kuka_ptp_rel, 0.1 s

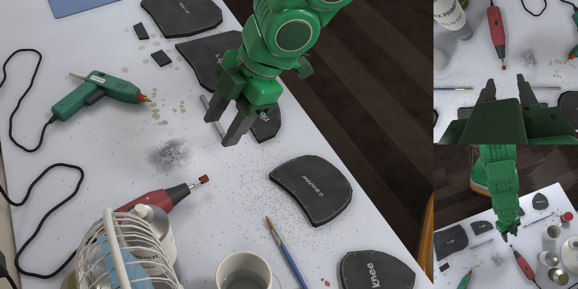R joints -32 15 -4 21 10 9 -26, 689 459 899, 37 26 -89, 81 -57 17, 44. Camera 454 945 1485, 30 -58 -76, -92 -39 -6

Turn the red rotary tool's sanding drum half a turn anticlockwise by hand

END
